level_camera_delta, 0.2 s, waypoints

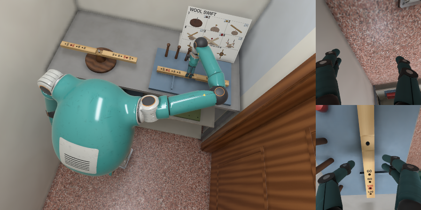R 310 979 725, 0 100 0, -17 0 -98, 64, tips 0 -41 145, 12 40 147, -12 40 147. L -530 1640 281, -6 96 -26, 89 -7 -45, 126, tips 0 75 145, 12 -74 147, -12 -74 147. Base. Camera 1873, 10 90 43, 99 -11 0

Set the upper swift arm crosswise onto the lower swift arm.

R498530499500500500487t500507500i500493500m500493500 L500500500 B500501500
